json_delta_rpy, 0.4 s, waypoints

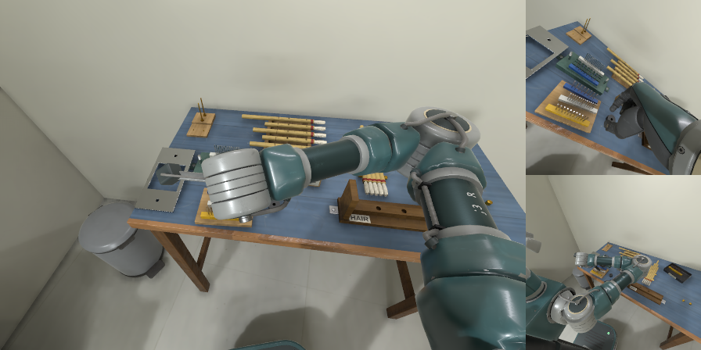R 416 -24 113, 6 -2 -100, 96 -28 7, 10, tips 15 29 125, 16 64 125, 6 44 74, -10 40 66, -22 39 60. Base. Head -8 50. Camera 129 -13 517, 63 -9 -77, -14 -99 0

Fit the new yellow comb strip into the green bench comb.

{"arm": {"position": {"x": -5.9, "y": 22.0, "z": -9.7}, "rotation": {"roll": 0.1, "pitch": 0.0, "yaw": 0.5}, "thumb": {"thumb_x": 0.1, "thumb_y": 0.0, "thumb_z": 0.0}, "index": {"index_x": -0.1, "index_y": -0.1, "index_z": 0.0}, "middle": {"middle_x": -0.5, "middle_y": 0.4, "middle_z": 0.0}, "ring": {"ring_x": -0.1, "ring_y": 0.0, "ring_z": -0.4}, "little": {"little_x": 0.0, "little_y": 0.6, "little_z": -0.6}}, "base": {"forward": 0.1, "left": -0.1, "turn_left": 0.0}}
